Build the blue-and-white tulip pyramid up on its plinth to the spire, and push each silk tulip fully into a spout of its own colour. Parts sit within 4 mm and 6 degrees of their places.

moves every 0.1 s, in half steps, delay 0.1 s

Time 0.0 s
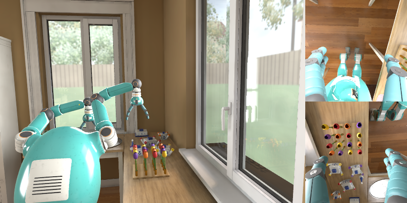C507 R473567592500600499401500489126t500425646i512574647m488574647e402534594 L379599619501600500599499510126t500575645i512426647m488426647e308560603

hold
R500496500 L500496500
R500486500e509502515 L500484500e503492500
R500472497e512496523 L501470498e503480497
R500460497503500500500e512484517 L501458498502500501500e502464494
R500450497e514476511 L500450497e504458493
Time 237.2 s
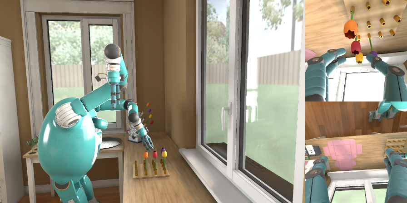C507 R455529473499600500490500600126t500425646i512574647m488574647e451506539 L495616575549587492517500599046t500532645i512469646m488469646e452551652

L501504502
L507518499e499524498
L516532498e498546494
L520540497e495556494
L520542497t500497500i500503500m500503500e494556492
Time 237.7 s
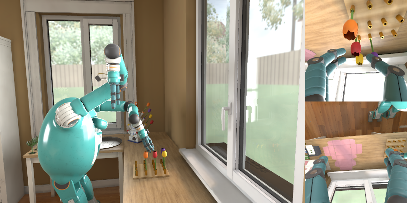C507 R455529473500600500490500600126t500425646i512574647m488574647e451506539 L496619575549587491517500599046t500532645i512469646m488469646e452556652

L519536498i500502500m500502500e495540491
L516528498m500503500
Lt500496500i500504500m500504500
L502504499t500496500m500504500
Lt500496500i500504500m500504500
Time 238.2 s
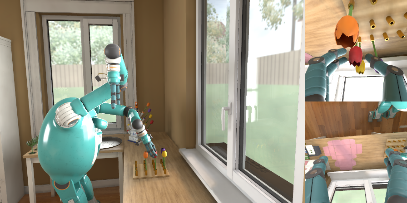C507 R455529473499600500490500600126t500425646i512574647m488574647e451506539 L501627574549587491517500599040t500529645i512471646m488472646e451565650

Lt500496500i500504500m500504500
Lt500496500m500504500
Lt500496500i500504500m500504500
Lt500496501i500504501m500504501
Lt500496500m500504500
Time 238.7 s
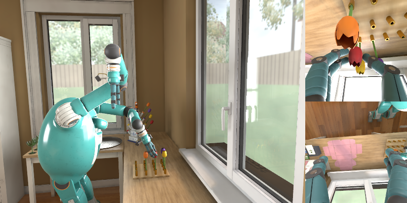C507 R455529473499600500490500600126t500425646i512574647m488574647e451506539 L501627574549587491517500599029t500523645i512476646m488478646e451565650

Lt500501500i500499500m500504500
Lm500506500
Lt500495498i500505498m500503499
Lt500487496i500510498m500506498
Lt500485495i500511497m500506497
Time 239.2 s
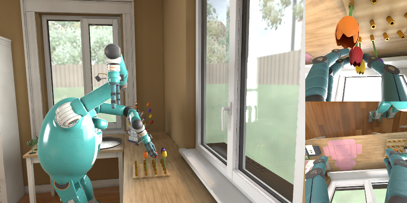C507 R455529473499600500490500600126t500425646i512574647m488574647e451506539 L501627574549587491517500599025t500522645i512478646m488482647e451565650

L500496500t500489497i500508499m500506498
L500474500t500488496i500509497m500508497
L500450500i500510497
L501438504
L500436516t500488496
